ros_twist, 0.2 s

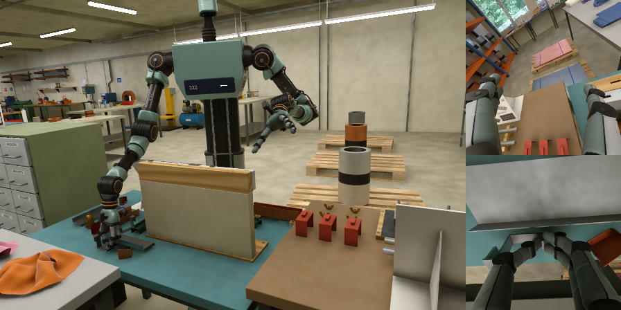R 513 -359 23, 19 -7 -98, 36 93 0, 0, tips 0 -10 146, 12 7 147, -12 7 148. L 536 287 426, 91 -14 -39, -34 -79 -52, 126, tips 0 75 145, 12 -74 147, -12 -74 147. Base. Camera 1520 326 614, -96 -17 -23, -15 99 -6

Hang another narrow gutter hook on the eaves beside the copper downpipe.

right_twist: {linear: {x: 0.000, y: 0.000, z: 0.000}, angular: {x: 0.00, y: 0.00, z: 0.00}}
right_gripper: {position: 0.000}
right_thumb: {thumb_x: 0.000, thumb_y: 0.026, thumb_z: -0.012}
right_index: {index_x: 0.000, index_y: -0.020, index_z: -0.008}
right_middle: {middle_x: 0.000, middle_y: -0.019, middle_z: -0.008}
left_twist: {linear: {x: 0.000, y: 0.000, z: 0.000}, angular: {x: 0.00, y: 0.00, z: 0.00}}
left_gripper: {position: 0.126}
left_thumb: {thumb_x: 0.000, thumb_y: 0.000, thumb_z: 0.000}
left_index: {index_x: 0.000, index_y: 0.000, index_z: 0.000}
left_middle: {middle_x: 0.000, middle_y: 0.000, middle_z: 0.000}
cmd_vel: {linear: {x: 0.000, y: 0.000}, angular: {z: 0.00}}
